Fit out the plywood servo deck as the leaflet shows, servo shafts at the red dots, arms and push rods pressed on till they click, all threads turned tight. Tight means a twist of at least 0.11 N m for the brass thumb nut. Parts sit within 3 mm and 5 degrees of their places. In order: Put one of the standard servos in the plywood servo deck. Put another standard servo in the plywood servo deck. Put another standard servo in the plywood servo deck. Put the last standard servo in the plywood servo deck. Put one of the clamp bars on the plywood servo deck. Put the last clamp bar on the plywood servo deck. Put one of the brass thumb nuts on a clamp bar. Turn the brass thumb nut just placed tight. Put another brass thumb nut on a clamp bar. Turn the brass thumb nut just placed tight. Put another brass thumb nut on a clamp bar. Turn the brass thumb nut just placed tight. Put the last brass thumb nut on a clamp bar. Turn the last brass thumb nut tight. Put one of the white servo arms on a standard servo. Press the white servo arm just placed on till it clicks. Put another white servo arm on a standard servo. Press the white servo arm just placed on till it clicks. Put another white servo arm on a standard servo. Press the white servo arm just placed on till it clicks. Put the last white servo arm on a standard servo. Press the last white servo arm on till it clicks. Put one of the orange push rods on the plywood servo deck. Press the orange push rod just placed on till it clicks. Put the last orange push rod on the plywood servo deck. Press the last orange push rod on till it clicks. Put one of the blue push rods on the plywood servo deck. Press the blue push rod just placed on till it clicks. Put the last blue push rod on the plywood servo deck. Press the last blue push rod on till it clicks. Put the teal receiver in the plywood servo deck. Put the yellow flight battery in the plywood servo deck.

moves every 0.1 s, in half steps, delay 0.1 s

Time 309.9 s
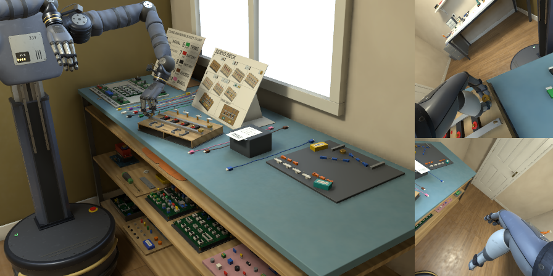C523 R380590648500600499552500415096t515488623i521606624m504606625r487607622l472604602e303543619 L436666722501600500576500565012t516467625i524441625m506439625r490457556l478458551e433570794

L501502498502602501500
L501502498502602501500
L501502498501604498500
L499502497501604498500e523534444
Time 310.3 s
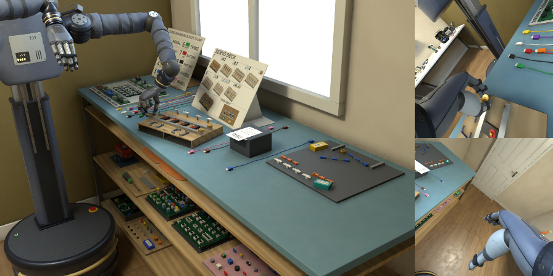C523 R380590648500600499552500415096t515488623i521606624m504606625r487607622l472604602e303543619 L436666722500600499600500497012t516467625i524441625m506439625r490457556l478458551e439580783

L499502497501602498500
L501502498502602501500t499480493
L500502500502604501500
L498502499501604498500
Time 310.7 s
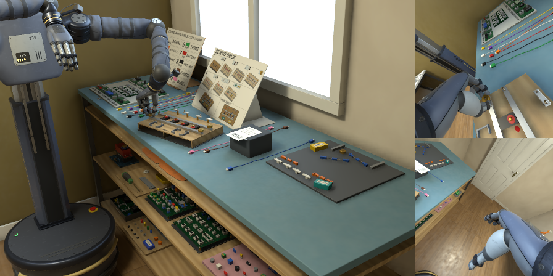C523 R380590648500600499552500415096t515488623i521606624m504606625r487607622l472604602e303543619 L436666722500600499571499429012t516467625i524441625m506439625r490457556l478458551e443586772

L498502499501602498500
L500502500500602500500
L500502500500602500500
L500502500501602498500
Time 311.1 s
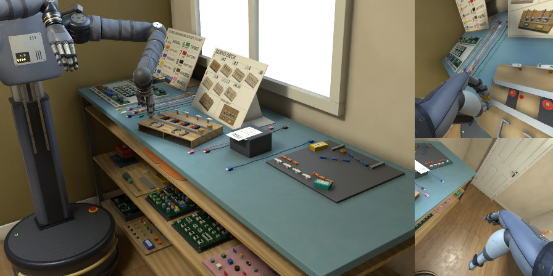C523 R380590648500600499552500415096t515488623i521606624m504606625r487607622l472604602e303543619 L436666722499600499503499400012t516467625i524441625m506439625r490457556l478458551e444589768

L499502502501602498500
L499502502500602500500
L499502502500602500500
L499500502501598498500
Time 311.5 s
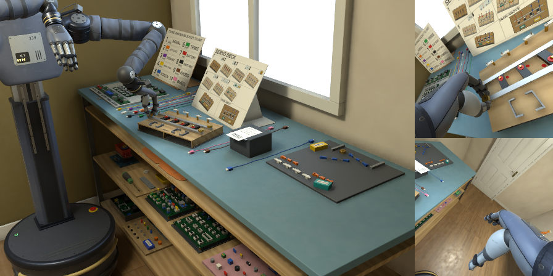C523 R380590648500600500552500415096t515488623i521606624m504606625r487607622l472604602e303543619 L436666722499600500433499425012t516467625i524441625m506439625r490457556l478458551e443588772

L501500503501574498500
L501502503500546500500
L501500503500522500500
hold
